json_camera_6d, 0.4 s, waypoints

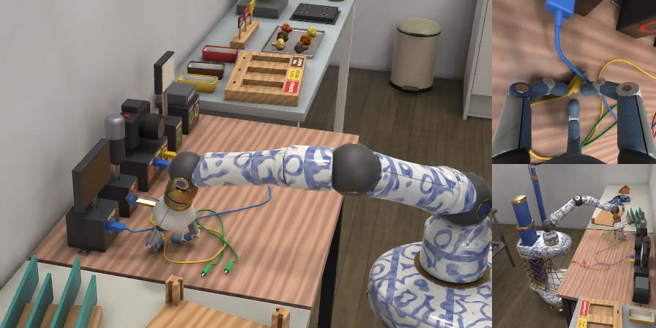R -176 161 1781, -25 59 77, 57 -56 61, 22, tips 0 -19 133, 16 9 132, -17 10 133. Base. Camera 989, 3 -88 -47
{"arm": {"position": [-0.176, 0.161, 1.781], "rotation": [-0.786, -0.586, 0.196, 0.566, -0.556, 0.609], "gripper": 0.022, "thumb": [0.000, -0.019, 0.133], "index": [0.016, 0.009, 0.132], "middle": [-0.017, 0.010, 0.133]}, "base": [0.000, 0.000, 0.000]}

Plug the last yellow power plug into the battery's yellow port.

{"arm": {"position": [-0.178, 0.164, 1.780], "rotation": [-0.844, -0.532, 0.067, 0.433, -0.603, 0.670], "gripper": 0.022, "thumb": [0.000, -0.019, 0.133], "index": [0.017, 0.009, 0.132], "middle": [-0.017, 0.010, 0.133]}, "base": [0.000, 0.000, 0.000]}
